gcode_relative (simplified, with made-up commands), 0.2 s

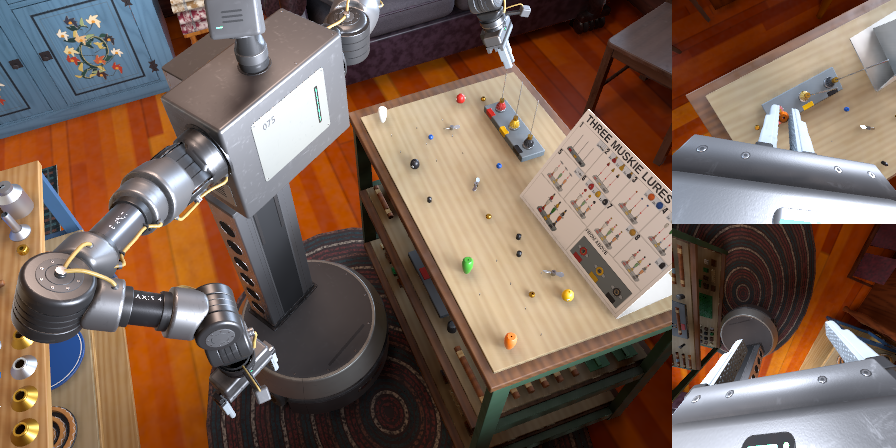R 366 -430 241, 0 0 -100, 0 -100 0, 110. L 261 724 217, 41 13 -90, 31 -95 0, 15. Base. Camera 857 -604 1355, -44 41 -80, 76 64 -9

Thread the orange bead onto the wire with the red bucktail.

T2 G91 G1 X0.1 Y0.0 Z-3.7 A0.0 B0.0 C0.0 S12.5
